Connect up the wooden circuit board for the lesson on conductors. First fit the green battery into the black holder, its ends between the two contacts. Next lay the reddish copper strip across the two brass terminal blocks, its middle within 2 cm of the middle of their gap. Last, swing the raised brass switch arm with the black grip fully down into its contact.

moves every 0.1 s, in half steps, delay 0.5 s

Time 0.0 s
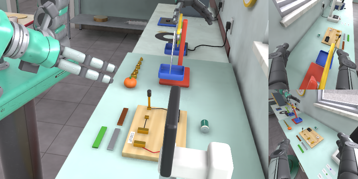C527 R482562395566545561568500426126t500425646i512574647m488574647e389503385 L563574546521558422403502476126t500575645i512426647m488426647e491510611

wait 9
R501500502
R511504508496498502500t500506500i500494500m500494500
R524510518493496503500t500512500i500489500m500489500
R541518532487492506500t500511500i500489500m500489500
R558524544485490509500t500509499i500490499m500490499
R574530554479488512500t500507500i500489500m500489500
R583534561475486512500t500506500i500489500m500489500
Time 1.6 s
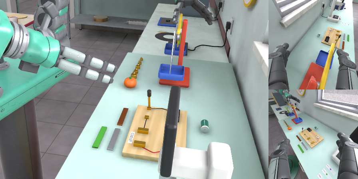C527 R482562395566545561568500426126t500425646i512574647m488574647e389503385 L563574546521558422403502476126t500575645i512426647m488426647e491510611

R586536566473484513500t500506500i500488500m500488500
R587538568475484512500t500506499i500489497m500489497
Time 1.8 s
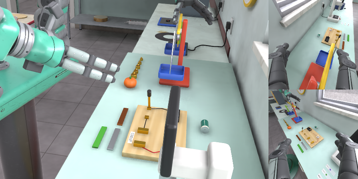C527 R484563397565547560569499427118t500432646i512567647m488567647e391502386 L563574546521558422403502476126t500575645i512426647m488426647e491510611

R586540566475486512500t500507499i500489492m500489492
R585542564475486512500t500508500i500487486m500487486
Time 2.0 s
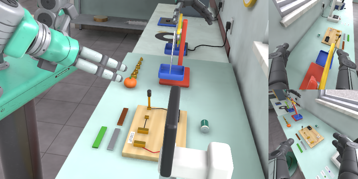C527 R489565401561552560572497430105t500438646i512560647m488560647e399500388 L563574546521559422403502476126t500575645i512426647m488426647e491510611

R582546563475486512500t500509497i500489487m500489487
R581552564475486512500t500509493i500496493m500496493
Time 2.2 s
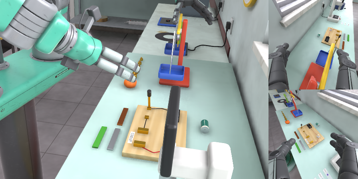C527 R500570409553562558577494436091t500443646i512552647m488552647e416496396 L563574546521559422403502476126t500575645i512426647m488426647e491510611

R580556562473486513500t500509490i500498497m500498497
R581558560473486513500t500511487
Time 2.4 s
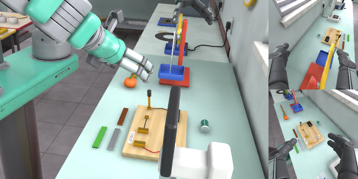C527 R509574416547569555581492441079t500447645i512544645m488544645e428495403 L563574546521559422403502476126t500575645i512426647m488426647e491510611

R578562559473484513500t500512495i500496498m500496498
R575566558473484513500t500498502i500500499m500500499
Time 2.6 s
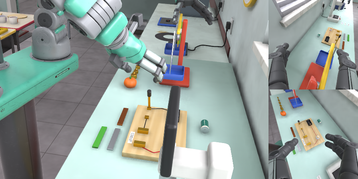C527 R515578421542574552583491445069t500451645i512537639m488537639e434495406 L563574546521559422403502476126t500575645i512426647m488426647e491510611

R575566558473484513500t500498499
R573572557473486513500t500502497i500499500m500499500
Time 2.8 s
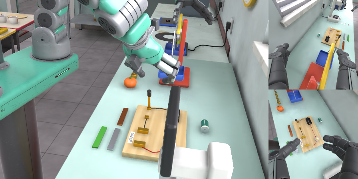C527 R525585429534582546587491452056t500459641i512532632m488532632e452497419 L563574546521559422403502476126t500575645i512426647m488426647e491510611

R572572555473486513500t500510497i500492498m500492498
R574572554474484510500t500501498i500501501m500501501
